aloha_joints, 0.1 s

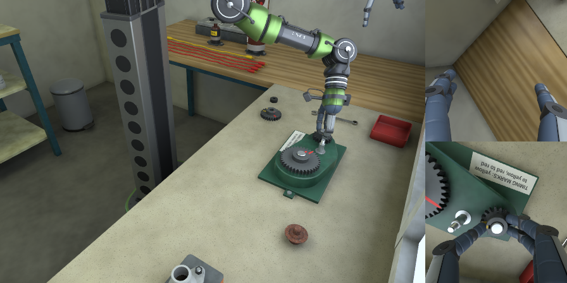R joints -15 29 44 -39 -80 -75, 604 -147 82, -1 2 -100, -17 98 2, 32, tips 0 -24 145, 12 24 146, -12 24 146. L joints 18 51 44 10 -110 15, 746 412 313, 39 12 -91, -76 -52 -39, 126, tips 0 75 145, 12 -74 147, -12 -74 147. Torso joints 816. Base. Camera 533 -1004 629, -26 76 -60, 94 33 0
[0.307, 0.892, 0.774, 0.182, -1.919, 0.270, 1.00, 0.000, 0.075, 0.145, 0.012, -0.074, 0.147, -0.012, -0.074, 0.147, -0.264, 0.498, 0.771, -0.688, -1.394, -1.310, 0.25, 0.000, -0.024, 0.145, 0.012, 0.024, 0.146, -0.012, 0.024, 0.146, 0.816, 0.000, 0.000, 0.000]

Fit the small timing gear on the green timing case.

[0.307, 0.892, 0.775, 0.182, -1.920, 0.270, 1.00, 0.000, 0.075, 0.145, 0.012, -0.074, 0.147, -0.012, -0.074, 0.147, -0.264, 0.498, 0.769, -0.688, -1.393, -1.309, 0.35, 0.000, -0.032, 0.145, 0.012, 0.030, 0.146, -0.012, 0.030, 0.146, 0.816, 0.000, 0.000, 0.000]
